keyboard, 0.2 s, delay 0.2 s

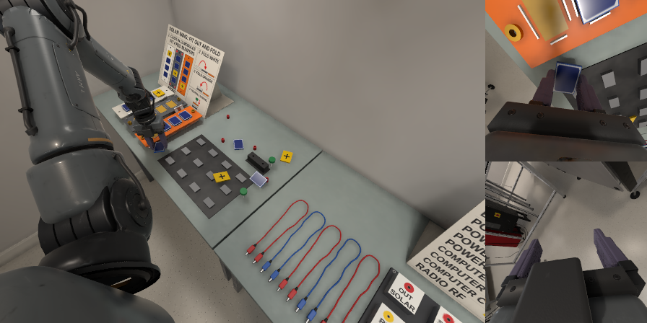R -465 513 -502, -68 59 -44, -13 49 86, 94. L -330 629 582, 6 100 -6, 99 -5 12, 39. Base. Head 72 52. Camera 1463, 0 78 62, 100 0 0

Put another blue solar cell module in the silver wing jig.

L> a18 r13 w24 q8 j1 x3
